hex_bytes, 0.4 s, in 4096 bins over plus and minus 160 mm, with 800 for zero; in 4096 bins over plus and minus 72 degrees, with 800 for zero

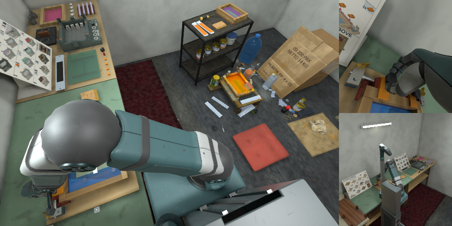R -474 685 42, -10 99 -3, -99 -10 -5, 26, tips 15 25 124, 24 66 125, 7 65 126. Base. Camera 766, 0 87 50, 100 0 0

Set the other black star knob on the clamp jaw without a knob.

7EF7E182082B80280EE39800800800800800800800800800800800800
